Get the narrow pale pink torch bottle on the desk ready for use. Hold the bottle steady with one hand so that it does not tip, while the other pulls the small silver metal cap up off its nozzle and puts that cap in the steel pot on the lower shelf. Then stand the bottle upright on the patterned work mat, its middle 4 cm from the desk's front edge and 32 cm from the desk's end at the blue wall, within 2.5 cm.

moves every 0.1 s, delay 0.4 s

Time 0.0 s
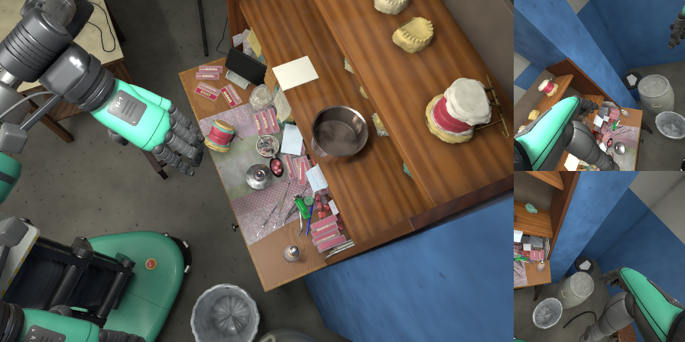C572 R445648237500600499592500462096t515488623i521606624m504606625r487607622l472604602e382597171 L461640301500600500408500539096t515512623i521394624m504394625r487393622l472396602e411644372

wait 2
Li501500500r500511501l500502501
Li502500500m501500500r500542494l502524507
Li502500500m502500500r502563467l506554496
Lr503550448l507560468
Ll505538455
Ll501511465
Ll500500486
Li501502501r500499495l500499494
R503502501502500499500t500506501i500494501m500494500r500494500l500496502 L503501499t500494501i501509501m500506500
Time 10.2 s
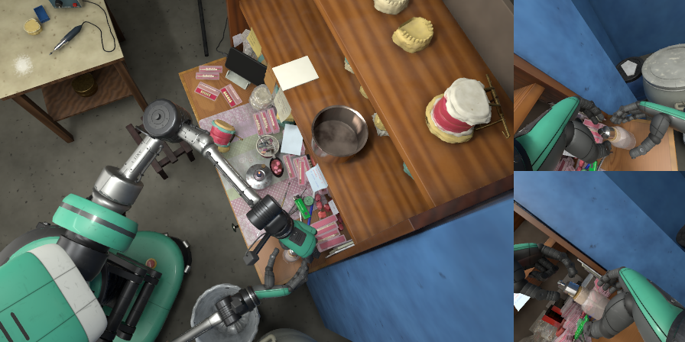C572 R524776274539500592592500461068t515505625i521588626m504587625r488588622l473587609e410791199 L526756276500600500412500547040t515480624i523426625m506425625r490460566l479461559e447714349

Rt500504500i500495500m500495500r500495500l500494500 Lt500495500i500504500m500505500
Rt500503500i500495500m500495500r500495500l500494500 Li501504500
Ri500495500m500495500r500495500l500494500 Lt500496500i501504500m501505500
Rt500504500i500495500m500495500r500495500l500494500 Lt500496500i500504500m501505500
Rt500504500i500495500m500495500r500495500l500494500 Li500504500m500505500
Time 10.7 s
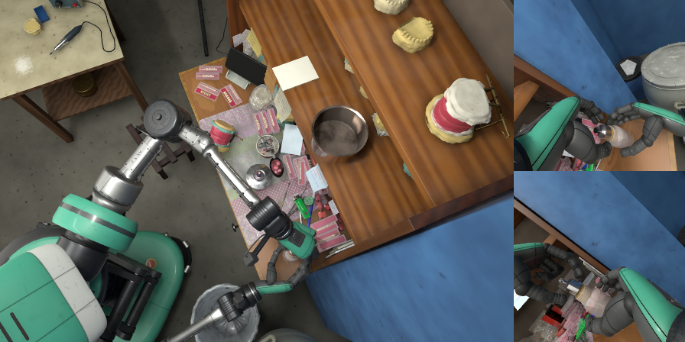C572 R525775276539500592592500461056t515512625i521583626m504583625r488585622l473586609e411790201 L526758276500600500412500547040t515481624i523426625m506426625r490460566l479461559e447715350

Rt500504500i500494500m500495500r500495500l500494500 Lt500496500i500504500m500505500
Rt499500500i500494500m500495500r500495500l500494500 Lt500496500i500504500m500505500
Rt500506499i500498499m500499499r500494500l500498500 Lt500496500i500504500m500505500
Rt500514498i500496499m500499499r500499500 Lt500501500i500504500m500505500
Rt501520496i500494498m500498499r500498499 Li500505500m500501500
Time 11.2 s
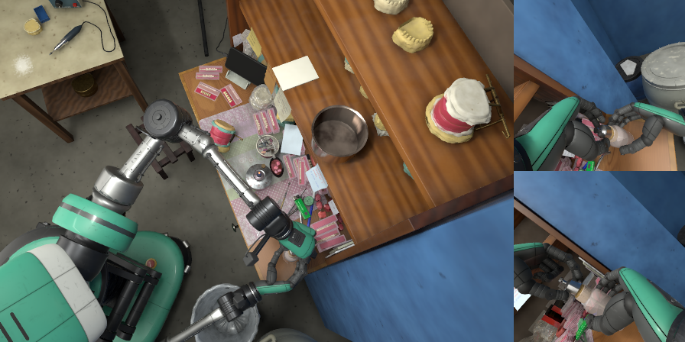C572 R525776276539500592592500461044t516517625i521575626m504576625r488576622l473575609e411790201 L526758276500600500412500547026t515474624i524433625m507434625r490460566l479461559e447715350

Rm500497499 Lt500496499i500501500m500502499
Rt501519496i500491498m500495499l500498500 Lt501487497i499502499m499504498r500500499l500500499
Rr500498500 Lt501485496i499504498m499506497r500500497l500500497
Rm500494499 L500499500t501487497l501500497
L500492500i499507498m500506497r500500497
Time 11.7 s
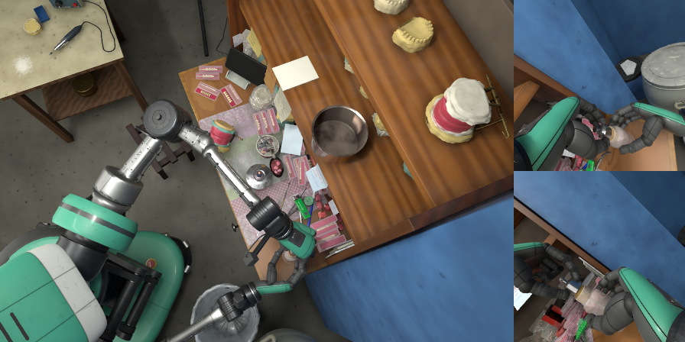C572 R525776276539500592592500461040t515518625i521573625m504574625r487574622l473571609e411790201 L526758276500600500412500547020t515474625i524438626m507439626r490460566l479461559e447715350

L500484500m500506498r500500497l501499498
L500477500l500500498
L499475500r500500497l500500498
L500475500l500500498
L500478500t500488497r500499497l500499498
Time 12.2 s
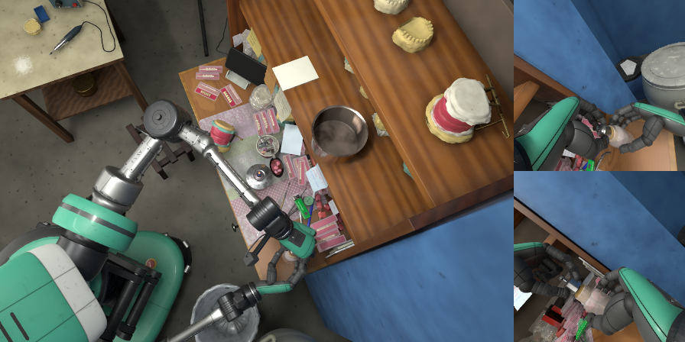C572 R525776276539500592592500461040t516519624i521573625m504574625r487574622l473570609e411790201 L526758276500600500412500547017t515470624i524437625m506440625r490460563l479461557e447714350

L500486500
hold
Lr499499499l500499498
hold
Rr500497499
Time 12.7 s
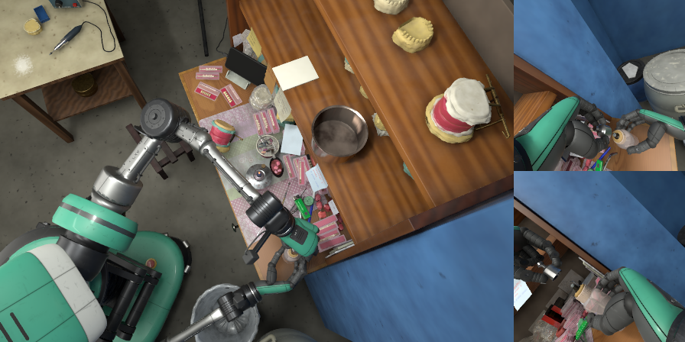C572 R525776276539500592592500461040t516519624i521573625m504574625r487574622l473570609e411790201 L526746276500600500412500547017t515470624i524437625m506440625r490460559l479460553e446710348

L499496503500499500500t501488497r500499499
L497488509499495499500
L495476518499491497500
L494466525500486496500
L493460530500484496500r500499500
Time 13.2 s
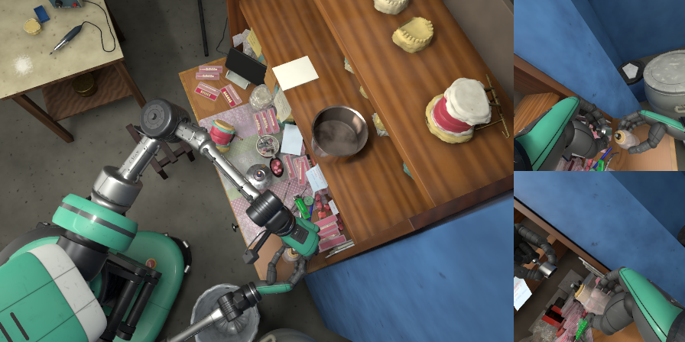C572 R525776276539500592592500461040t516519624i521573625m504574625r487574622l473570609e411790201 L526744276500600500412500547017t515470624i524438625m506440625r490458557l478459551e446710348

L492457532500482496500t501486496i498507498m500507497
L492456534500482496500t502484495i498508497
L492456534500481496500t502483495i498509497m500508497
L494457534500482496500i499509497
L496457535500482496500
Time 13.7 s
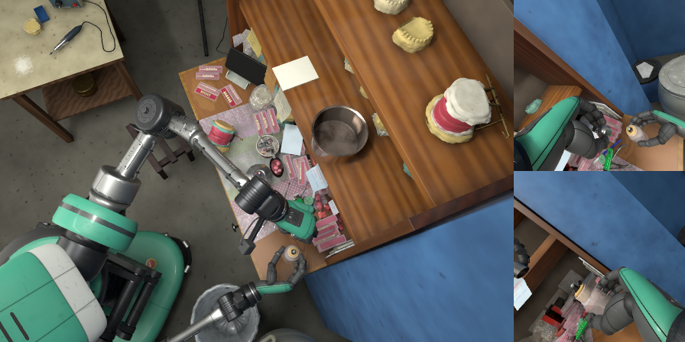C572 R525776276539500592592500461040t516519624i521573625m504573625r487574621l473570609e411790201 L524732285505600500405505531017t515470624i524438625m506440625r490458556l478459551e442711352

Rt499518497r501498500 L502460538500483496500
L508464540500485496500
L518471541501488497500
L526478541501491498500
R500500500 L533486540501494499500
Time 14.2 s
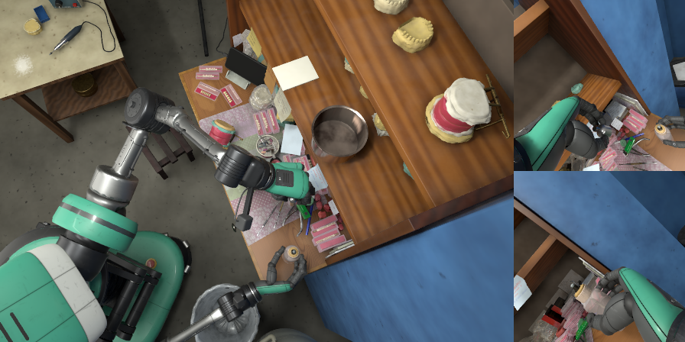C572 R525776276539500592592500461040t516519624i521573625m504573625r487574621l473570609e411790201 L521711302512599501401512500016t515470624i524438625m506440626r490457556l478459551e436708353

L538493539501496499500
L540497536
L540500534
L535500528
L526500521
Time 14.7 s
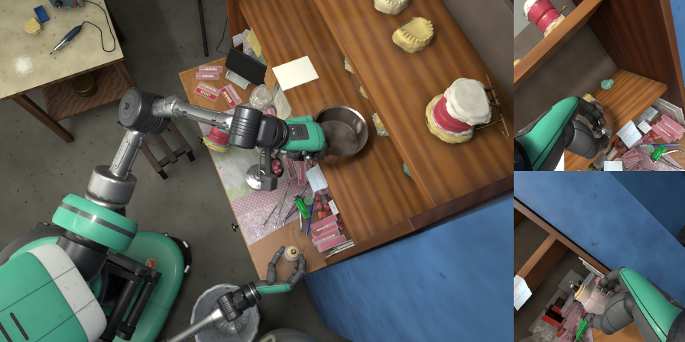C572 R525776276539500592592500461040t515519625i521573625m504573625r488574622l473570609e411790201 L531697323516599503403516481016t515470624i524438625m506440626r490457556l478459551e437701349

L516499513
hold
L502500501
hold
L500500500500500499500
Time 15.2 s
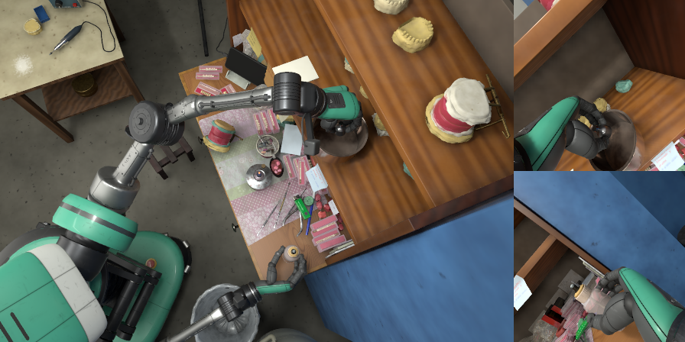C572 R525776276539500592592500461040t516519625i521573625m504573625r488574622l473570609e411790201 L549697338516599503403516480016t515470624i524438625m506440626r490457556l478459551e445697339

hold
hold
L500510500
L500522500
L500534500
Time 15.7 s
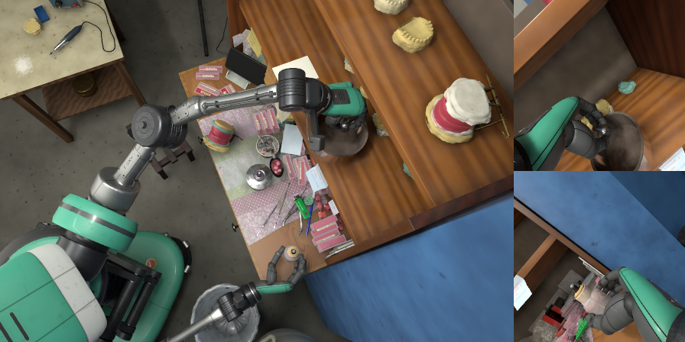C572 R525776276539500592592500461040t515519625i521573625m504573625r488574622l473570609e411790201 L550697339517598504404517480016t515470624i524438625m506440626r490457556l478459551e447697338

L500537499
L500534499
L500527500
L499521500
L499517500t501487496i499507498m500506497
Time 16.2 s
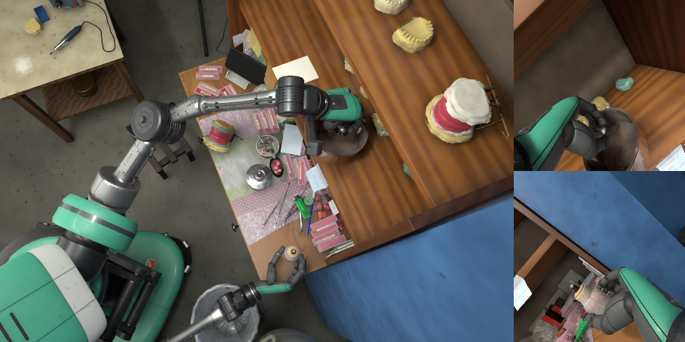C572 R525776276539500592592500461040t515519625i521573625m504573625r488574622l473570609e411790201 L551704339517598504404518480016t515470624i524438625m506440626r490457556l478459551e445701343

Lt500496499i500502499m500502499
L500503500t500501500i500499500m500499500
Lt500501500i500498500m500499500
Lt500501500i500498500m500498500
Lt500502500i500498500m500498500
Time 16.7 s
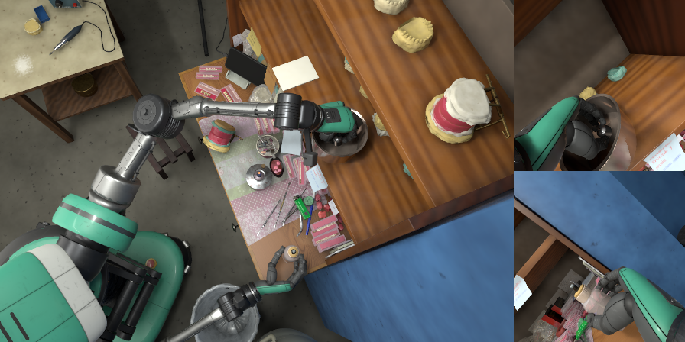C572 R525776276539500592592500461040t515519625i521573625m504573625r488574622l473570609e411790201 L550718339517598504404518479016t515470624i524438625m506440626r490457556l478459551e442709350

Lt500504500i500496500m500496500
Lt500503500i500498500m500495500r500501501l500501501
Lt500501500i500498500m500495500r500500503
Lr500502506l500501504
R500498500 L500498500r500501504
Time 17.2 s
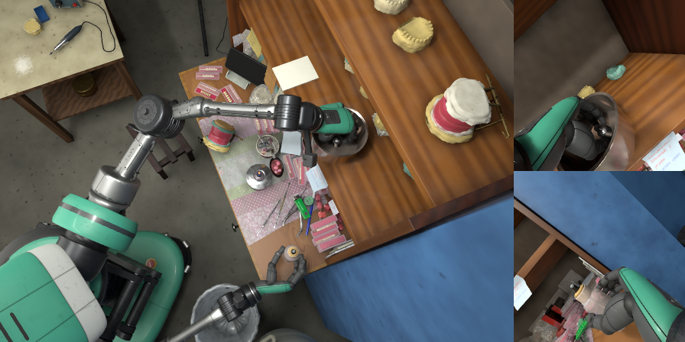C572 R525776276539500592592500461040t515519625i521573625m504573625r488574622l473570609e411790201 L550719339517598504404518480021t515473624i524435625m507437626r490457556l478459551e442709350

R499490501 L500489500l501501506
R497481502500499500500 L500477500r500500502
R491476508500496499500t501518496i499491499r500497499l501499500 L499462500l501501504
R485479515500492500500e511490481 L498453500r500500502l500500502
R477486524500487500500e515484472 L494457497r500500502
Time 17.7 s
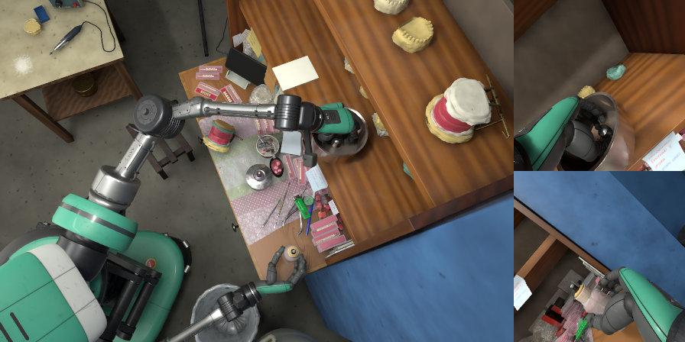C572 R525776276539500592592500461040t515519625i521573625m504573625r488574622l473570609e411790201 L551719339517598504404518480028t515475624i524432625m507431626r490459561l478460554e443709350

R471493529500484500500e516481471 L487468494
R466498533500482500500 L474482489e488500510
R465499535500481500500 L461492485r500501501e481510523
R465499537500481500500 L452498481e478517528
R466499537500482500500 L449499479e481518525
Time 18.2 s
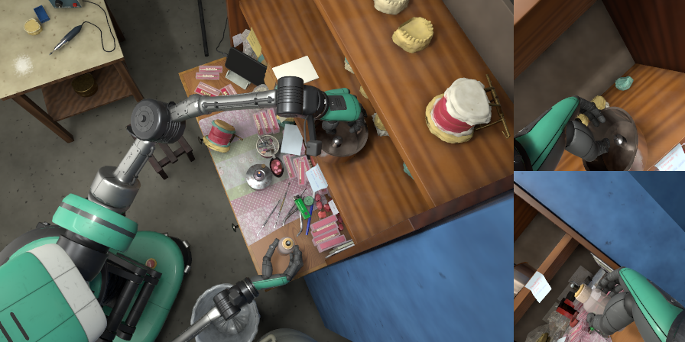C572 R519767282529500596596500471040t516519625i521573626m504573625r488574621l473570609e414787195 L550701339517598504404517480028t515475624i524432625m507431626r490459564l478461559e445699342

R468501540500485500500 L448500478
R471501542500489500500 L451500480
R474502545500493500500m501495499r500498500l499500500 L461500484
R478502544 L473500489499500502500
R484505536 L485500493
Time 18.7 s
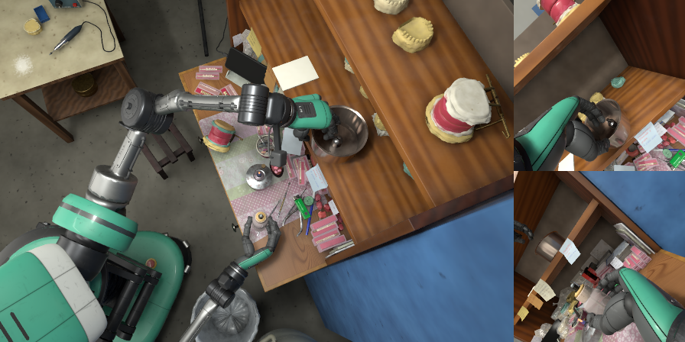C572 R501767300499500600600500501040t516519625i520573626m504573625r488574621l473569609e423774187 L531697331518598504404519480028t515475624i524432625m507431626r490460566l478461560e436704352

R489508526
R494511515
R497513508
R499514503
R498512502
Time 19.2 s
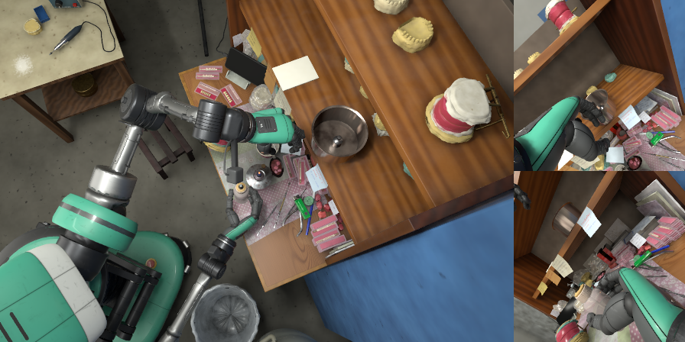C572 R488768321488500599599500512040t516519625i520573626m504574625r488574622l472570609e423774200 L514697324518598504404518479028t515475624i524432625m507431626r490460566l478461560e432710357

R499508500
hold
hold
hold
R500500500t500509498i500495499m500497499r500499500
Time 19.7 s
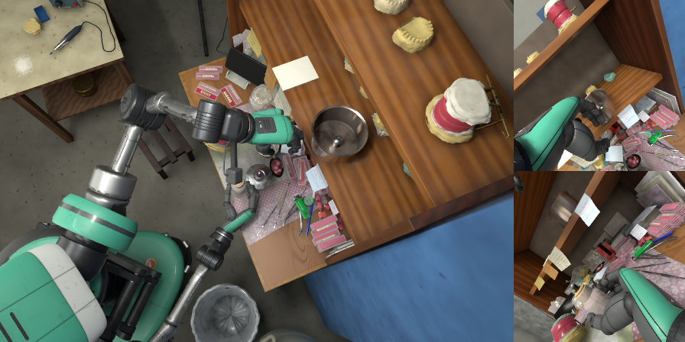C572 R487775325488500599599500512040t516519625i520573626m504574625r488574622l472570609e421776205 L513697324517599504404517479028t515475624i524432625m507431626r490460566l478461560e432710357

Rt499500500i500499500m500499500r500499500
Rt500499500i500501500m500501500r500501500l500501500
Rt500499500i500502500m500502500r500502500l500502500
Rt500499500i500503500m500503500r500503500l500503500
Rt500498500i500503500m500503500r500504500l500504500
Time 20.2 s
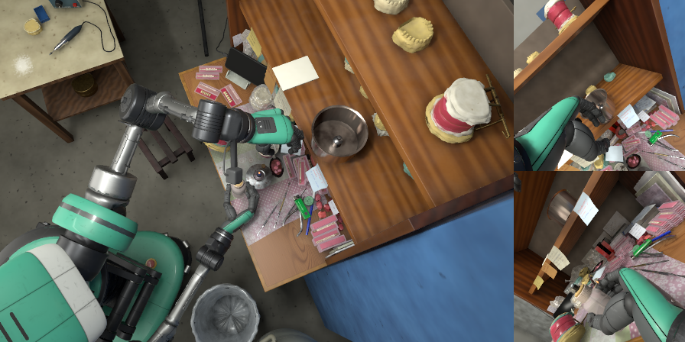C572 R487775325488500599599500512040t516518624i521573626m504574625r488574622l472570609e421777205 L513697324517599504404517479028t515475624i524432625m507431626r490460566l478461560e432710357

Rt500494500i500507500m500507500r500507500l500511500
Rl501509500
Rt500497500
Rl500504500
R500499496t500497500i500505500m500504500r500504500l499507500
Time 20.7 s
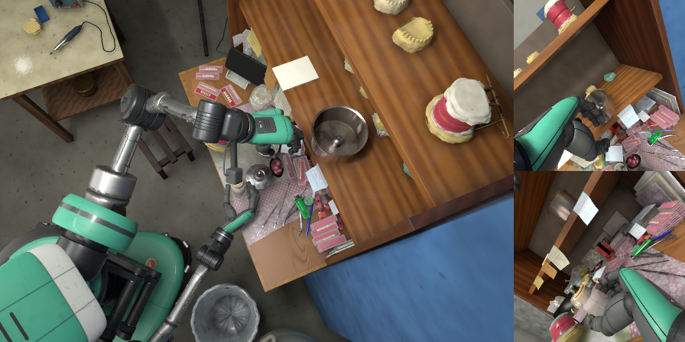C572 R487776325488500599599500512046t516515625i521576626m504577626r488577622l473573609e421777205 L513697324517599504404517479028t515475624i524432625m507431626r490460566l478461560e432710357

R501499488t500494500i500507500m500507500r500507500l500506500
R503498479
R504495473
R503490470l500501500
R503484469
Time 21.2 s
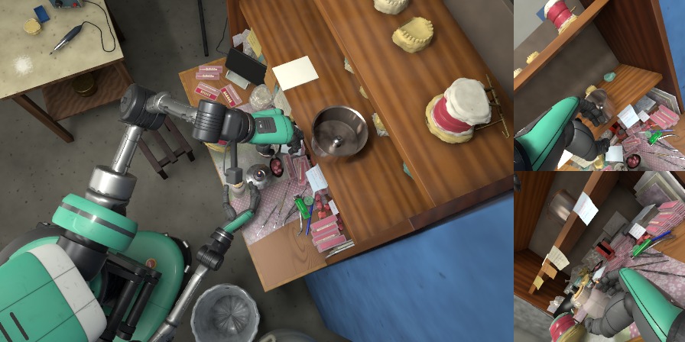C572 R487775325488500599599500512058t516510625i521583626m504583625r487584622l473585609e421777205 L513697324517599504404517479028t515475624i524432625m507431626r490460566l478461560e432710357

R503483472l499502499
R502485478
R501491487
R500495494l500499501
R500499499
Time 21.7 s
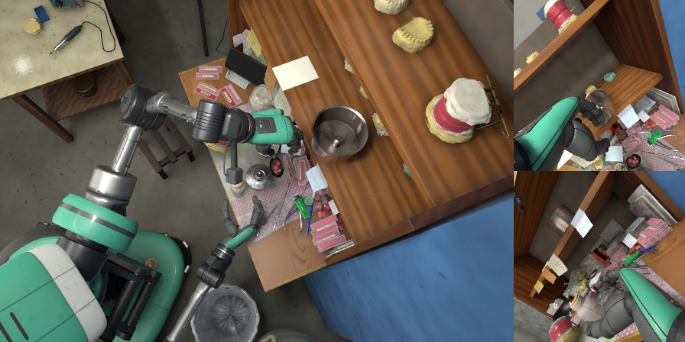C572 R488772312488500599599500512069t515505625i521589626m504589625r487590622l473590609e422776192 L513697324517599504404517479028t515475624i524432625m507431626r490460566l478461560e432710357

Rl500499501
Rl500501500
hold
hold
hold
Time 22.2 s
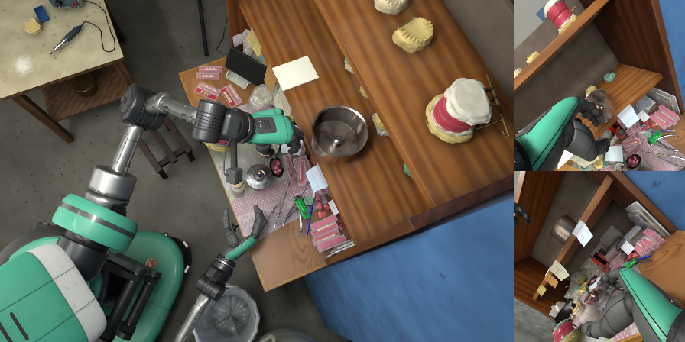C572 R489768305488500599599500512070t515504625i521589626m504589625r487590622l473590609e423773185 L513697324517599504404517479028t515475624i524432625m507431626r490460566l478461560e432710357

hold
hold
hold
hold
hold
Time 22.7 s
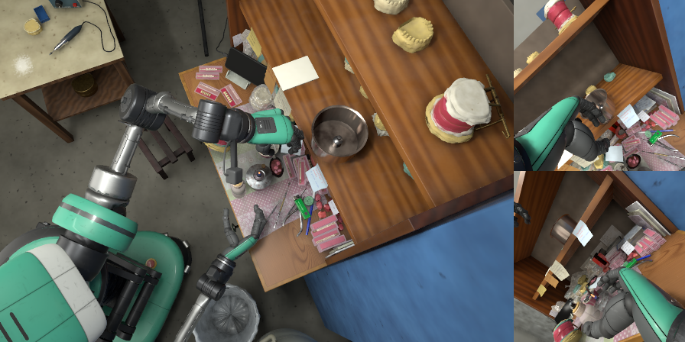C572 R489768305488500599599500512070t515504625i521589626m504589625r487590622l473591609e423773185 L513697324517599504404517479028t515475624i524432625m507431626r490460566l478461560e432710357

hold
hold
hold
hold
hold
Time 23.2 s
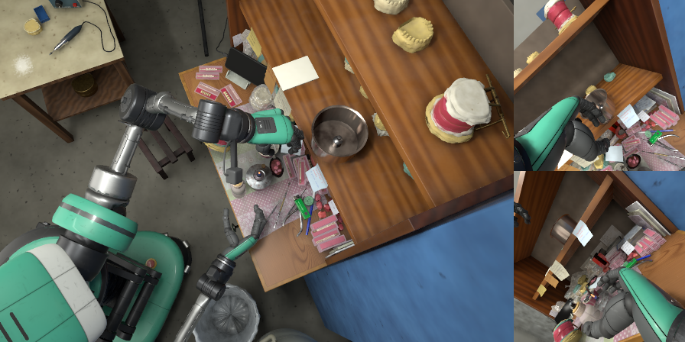C572 R489768305488500599599500512070t515504625i521589626m504589625r487590622l473591609e423773185 L513697324517599504404517479028t515475624i524432625m507431626r490460566l478461560e432710357

done
